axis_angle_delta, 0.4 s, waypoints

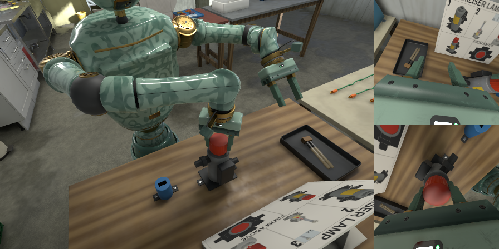R 525 53 181, 0 -1 -100, -80 -61 1, 55. L 569 312 249, 75 -13 -65, -18 -98 -1, 60. Base. Camera 798 -211 637, -62 36 -70, 57 82 -8

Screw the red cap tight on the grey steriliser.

right position: 0.0 0.1 -0.2; rotation: -0.01 -0.01 -1.00 53.1; gripper: 4.5
left position: 0.0 0.0 0.0
base: 0.0 0.0 0.0
